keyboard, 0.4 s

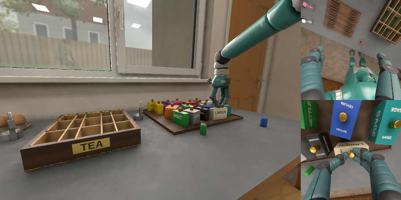R 356 115 572, 2 100 1, 95 -2 30, 8, tips 0 -13 145, 12 12 147, -12 12 146. L -377 -211 71, 0 100 0, 69 0 72, 126, tips 0 75 145, 12 -74 147, -12 -74 147. Base. Head -46 9. Camera 205, 0 16 99, 100 0 0

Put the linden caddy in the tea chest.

R> x8 thumb 0 6 -3 index 0 -4 -2 middle 0 -4 -1
